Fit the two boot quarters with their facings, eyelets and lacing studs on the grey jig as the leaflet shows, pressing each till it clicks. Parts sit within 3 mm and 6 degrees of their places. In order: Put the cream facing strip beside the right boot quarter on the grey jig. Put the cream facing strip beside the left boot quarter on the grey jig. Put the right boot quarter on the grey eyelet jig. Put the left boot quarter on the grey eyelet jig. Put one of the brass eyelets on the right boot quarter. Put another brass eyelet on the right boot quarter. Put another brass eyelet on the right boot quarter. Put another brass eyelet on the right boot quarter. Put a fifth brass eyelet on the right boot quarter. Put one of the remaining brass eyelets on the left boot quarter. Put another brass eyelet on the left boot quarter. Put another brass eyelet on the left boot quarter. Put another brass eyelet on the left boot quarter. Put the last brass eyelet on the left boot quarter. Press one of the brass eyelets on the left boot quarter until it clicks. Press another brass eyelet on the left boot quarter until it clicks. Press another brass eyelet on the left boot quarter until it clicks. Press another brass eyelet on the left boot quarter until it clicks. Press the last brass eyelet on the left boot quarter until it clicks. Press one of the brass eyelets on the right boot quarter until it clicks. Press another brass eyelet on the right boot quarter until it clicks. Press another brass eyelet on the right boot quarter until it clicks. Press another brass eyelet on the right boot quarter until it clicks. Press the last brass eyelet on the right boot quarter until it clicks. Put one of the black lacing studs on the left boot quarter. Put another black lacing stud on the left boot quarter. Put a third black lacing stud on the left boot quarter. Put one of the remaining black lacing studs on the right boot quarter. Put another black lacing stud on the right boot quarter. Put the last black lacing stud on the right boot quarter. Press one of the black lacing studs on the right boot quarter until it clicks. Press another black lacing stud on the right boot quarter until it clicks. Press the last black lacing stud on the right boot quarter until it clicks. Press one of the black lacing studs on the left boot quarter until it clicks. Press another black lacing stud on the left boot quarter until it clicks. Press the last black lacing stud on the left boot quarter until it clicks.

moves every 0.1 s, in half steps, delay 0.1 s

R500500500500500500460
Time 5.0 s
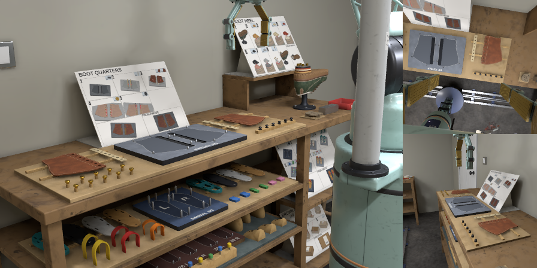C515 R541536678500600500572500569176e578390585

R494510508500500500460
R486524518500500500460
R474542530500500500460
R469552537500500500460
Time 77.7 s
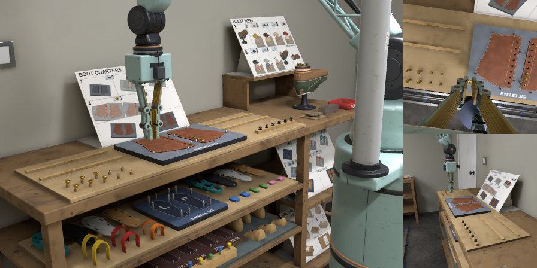C515 R458592608499600499573502568012e516411572

R552504595
R552506595
R554508596
R554510596
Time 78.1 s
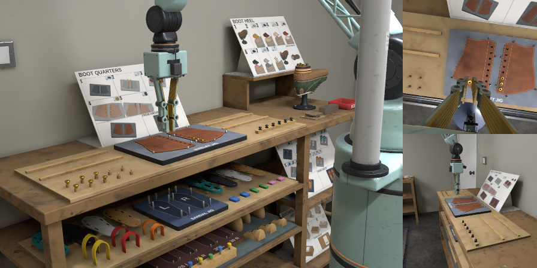C515 R470592629499600498573502569012e523412585

R553514593
R546520585
R539528571
R526534546
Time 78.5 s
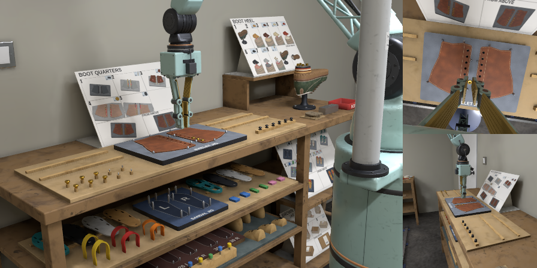C515 R481595649499600498573502568012e529416598

R511536520
R502530505
R500520500
hold
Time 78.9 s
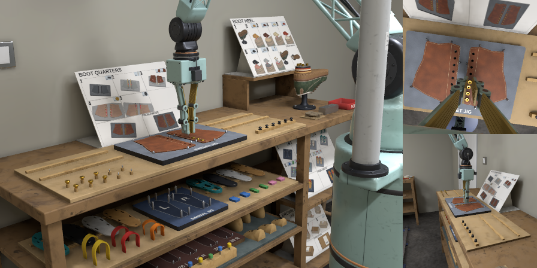C515 R485602655500600499573500568012e529421604

hold
hold
R498506499
R498510499
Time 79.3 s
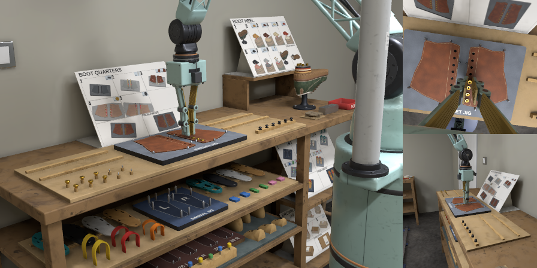C515 R485603655500600500573500568012e528421604

R500510500
R500508500
hold
R500502500
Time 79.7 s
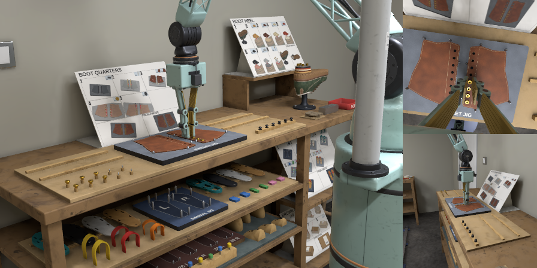C515 R484606655500600500573500568012e528423605

hold
hold
R500500500500500500510
R500500500500500500507
hold
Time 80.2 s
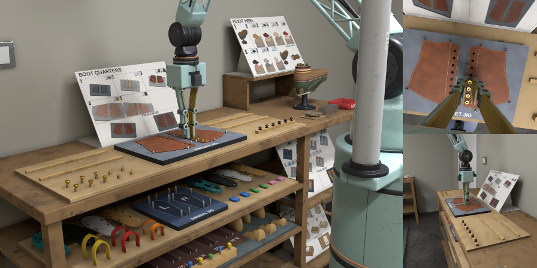C515 R484606655500600500573500568013e527423605

hold
hold
hold
R500482500500500500505
R497464497
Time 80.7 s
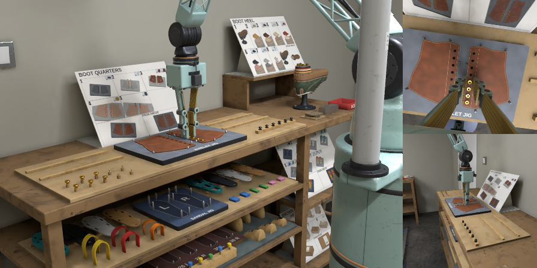C515 R485605655500600500573500568020e527423605

R483456475
R464462454
R449470432
R441478420
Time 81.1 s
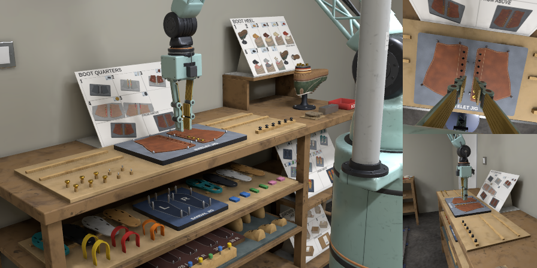C515 R479596648500600500573500568025e528417599

R436488416
R437490414
R436494416
R435496415
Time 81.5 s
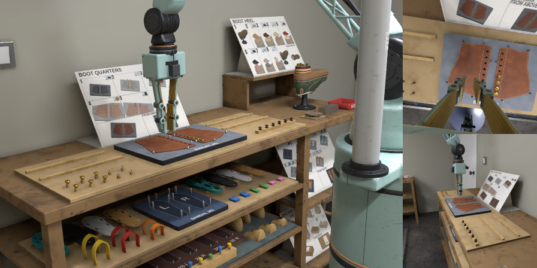C515 R466594630501600501573499568025e521414586

R436498416
R436498416
R435500415
R435502415
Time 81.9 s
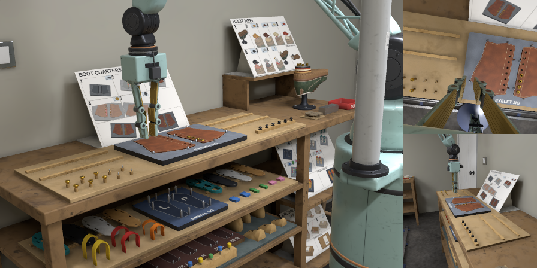C515 R452593611501600501573498568025e513414574

R437504414
R437506414
R436508416
R436510416
